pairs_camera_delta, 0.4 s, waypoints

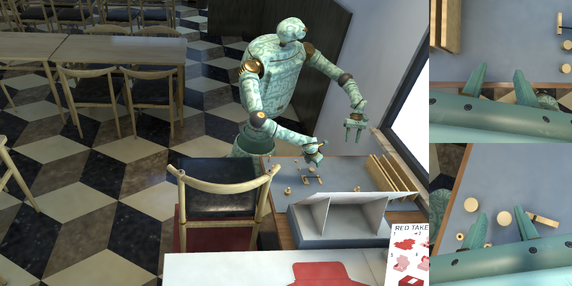R 564 110 1697, 38 51 77, 56 54 -63, 44. L 791 -15 1731, -10 98 17, -99 -11 6, 44. Base. Camera 1976, 5 -76 -65

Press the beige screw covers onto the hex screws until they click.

R: position x=-2 y=+19 z=+14 rotation rx=+0.3 ry=+0.2 rz=+0.2 | L: position x=+0 y=+0 z=+0 rotation rx=+0.0 ry=-0.4 rz=-0.7 | base forward=+0 left=+0 turn_left=+0.0
